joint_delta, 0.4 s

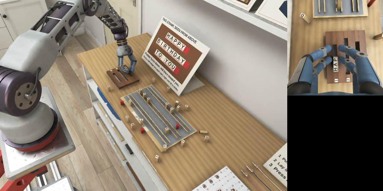R joints -38 71 66 -22 64 -128, 747 317 52, -3 -45 -89, -100 2 3, 17, tips 18 -17 146, 18 16 147, -18 17 147, -18 -17 146. Torso joints 540. Base. Camera 294 -554 834, 38 59 -72, 85 -53 1

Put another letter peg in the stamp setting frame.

R500480513501507497504t500498500i500502500m500502500r500500500
